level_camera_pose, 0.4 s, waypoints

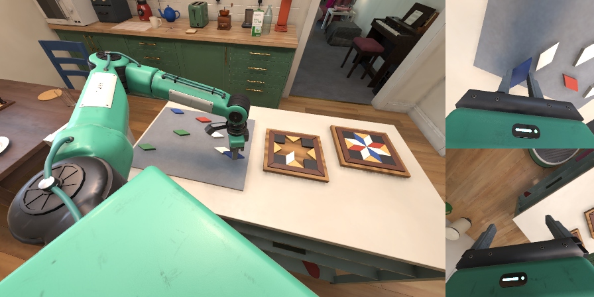R 610 272 -37, 0 100 0, -79 0 61, 110. L 44 508 413, 0 100 0, -6 0 100, 33. Base. Head 38 49. Camera 581, 0 76 65, 100 0 0
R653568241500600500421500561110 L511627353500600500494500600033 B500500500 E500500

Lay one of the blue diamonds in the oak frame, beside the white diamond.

L550626361499600500464500593000
